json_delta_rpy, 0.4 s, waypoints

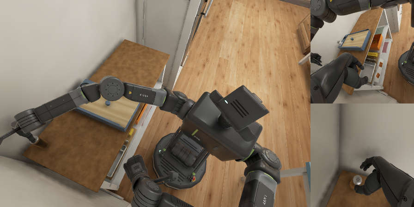R 617 -658 137, 26 3 -97, 11 -99 0, 56, tips 15 11 124, 24 82 125, 6 82 125, -10 40 66, -21 39 59. L 394 -174 154, -1 0 -100, 46 89 0, 13, tips 15 -27 124, 15 -67 126, 7 -44 75, -10 -40 66, -22 -39 59. Base. Camera 464 -110 834, -46 -27 -85, -62 78 9

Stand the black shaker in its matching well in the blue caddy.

{"right": {"position": {"x": 0.0, "y": 0.0, "z": -44.0}, "index": {"index_x": 0.0, "index_y": 0.2, "index_z": 0.0}, "middle": {"middle_x": 0.0, "middle_y": -0.6, "middle_z": -0.1}, "ring": {"ring_x": -0.1, "ring_y": -0.2, "ring_z": -0.4}, "little": {"little_x": 0.7, "little_y": 0.3, "little_z": 0.1}}, "left": {"position": {"x": 0.7, "y": -0.1, "z": 0.1}, "rotation": {"roll": -0.1, "pitch": -0.1, "yaw": 0.0}, "index": {"index_x": 0.3, "index_y": 0.7, "index_z": -0.8}, "middle": {"middle_x": 0.0, "middle_y": -0.1, "middle_z": 0.2}, "ring": {"ring_x": -0.2, "ring_y": -0.8, "ring_z": -0.6}, "little": {"little_x": 0.6, "little_y": -0.1, "little_z": -0.3}}, "base": {"forward": -0.2, "left": 0.4, "turn_left": 0.0}}
